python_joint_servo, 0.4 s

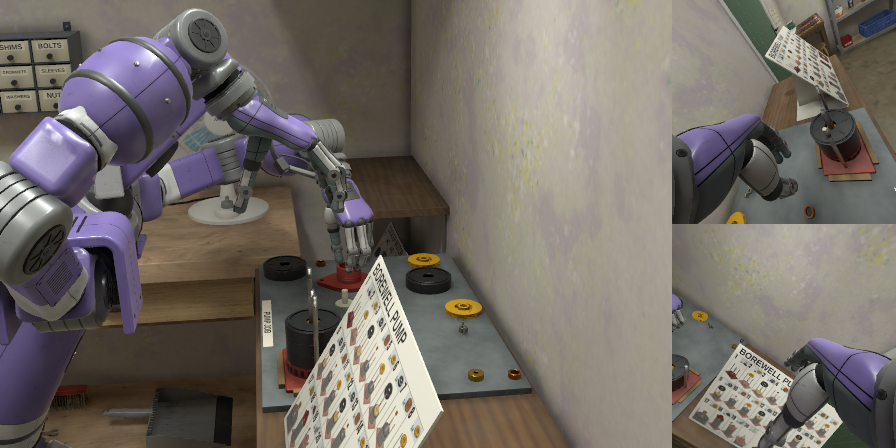R joints 35 122 51 114 117 -88 46, 379 -243 393, 0 0 -100, 100 0 0, 96, tips 15 -12 123, 21 106 124, 4 106 125, -13 107 122. L joints 124 56 -72 113 101 -70 -7, 487 118 166, 0 0 -100, -43 90 0, 31, tips 15 -24 125, 24 -70 125, 7 -70 126, -10 -40 66. Torso joints 302. Base. Camera 344 -1233 707, 9 94 -33, 99 -10 -3
right.servo_j([0.619, 2.122, 0.883, 1.991, 2.041, -1.544, 0.801])
right.gripper.move(0.096)
right.move_thumb(0.015, -0.012, 0.123)
right.move_index(0.021, 0.106, 0.124)
right.move_middle(0.004, 0.106, 0.125)
right.move_ring(-0.013, 0.107, 0.122)
left.servo_j([2.160, 0.975, -1.250, 1.968, 1.765, -1.221, -0.121])
left.gripper.move(0.031)
left.move_thumb(0.015, -0.024, 0.125)
left.move_index(0.024, -0.070, 0.125)
left.move_middle(0.007, -0.070, 0.126)
left.move_ring(-0.010, -0.040, 0.066)
torso.move(0.302)
base.move(0.000, 0.000, 0.000)

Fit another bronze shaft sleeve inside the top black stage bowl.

right.servo_j([0.620, 2.125, 0.885, 1.987, 2.043, -1.546, 0.799])
left.servo_j([2.005, 1.017, -1.322, 1.855, 1.796, -1.112, -0.474])
left.move_middle(0.007, -0.069, 0.126)
torso.move(0.301)
